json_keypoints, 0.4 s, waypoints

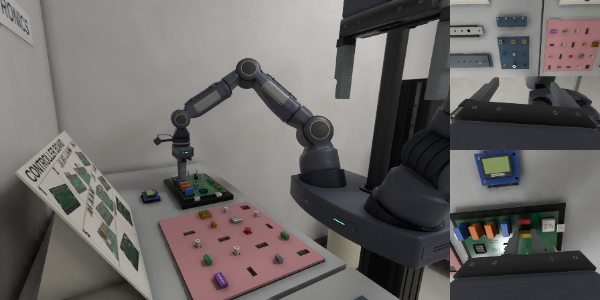R 528 -382 47, 0 0 -100, 10 -100 0, 24. L 392 289 358, 0 0 -100, 0 -100 0, 110. Base. Camera 686 510 347, -35 -91 -21, -94 35 1
{"right": {"points": [527.6, -382.8, 167.0, 525.7, -360.4, 47.1, 530.0, -404.1, 46.9]}, "left": {"points": [392.1, 289.2, 477.8, 391.9, 224.2, 357.8, 391.9, 354.2, 357.8]}, "base": [0.0, 0.0, 0.000]}

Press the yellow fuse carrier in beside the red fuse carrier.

{"right": {"points": [527.8, -382.7, 158.4, 526.5, -371.9, 38.5, 528.6, -392.7, 38.4]}, "left": {"points": [392.0, 289.6, 477.7, 391.9, 224.6, 357.7, 391.9, 354.6, 357.7]}, "base": [0.0, -0.1, 0.000]}
